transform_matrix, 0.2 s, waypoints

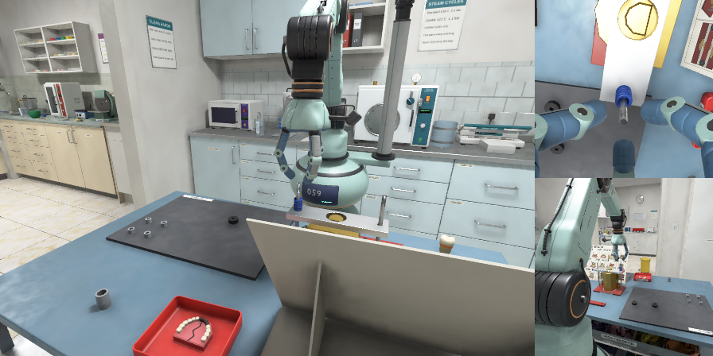R 554 69 1089, 1 -1 -100, 95 -32 1, 31, tips 0 -23 146, 20 12 147, -20 12 147. Base. Camera 1071 222 1262, -86 -39 -32, -41 91 0
matrix: 0.323 0.946 0.012 0.554 0.946 -0.323 -0.005 0.069 -0.001 0.013 -1.000 1.089; gripper: 0.031; thumb: 0.000 -0.023 0.146; index: 0.020 0.012 0.147; middle: -0.020 0.012 0.147
base: 0.000 0.000 0.000

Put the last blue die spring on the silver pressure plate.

matrix: 0.203 0.979 0.008 0.517 0.979 -0.203 -0.009 0.151 -0.007 0.010 -1.000 1.099; thumb: 0.000 -0.024 0.146; index: 0.021 0.012 0.147; middle: -0.021 0.012 0.147
